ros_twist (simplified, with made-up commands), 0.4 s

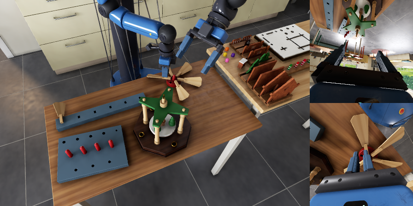R 382 -177 798, 0 0 -100, -47 89 0, 16. L 591 -310 1076, -6 -69 -72, 100 -9 0, 94. Base. Camera 836 -762 1512, -41 45 -79, 75 66 -1

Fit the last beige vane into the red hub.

right_twist: {linear: {x: -0.076, y: -0.194, z: 0.063}, angular: {x: -0.01, y: 0.01, z: -0.42}}
right_gripper: {position: 0.033}
left_twist: {linear: {x: 0.000, y: 0.000, z: 0.000}, angular: {x: 0.00, y: 0.00, z: 0.00}}
left_gripper: {position: 0.094}
cmd_vel: {linear: {x: 0.000, y: 0.000}, angular: {z: 0.000}}
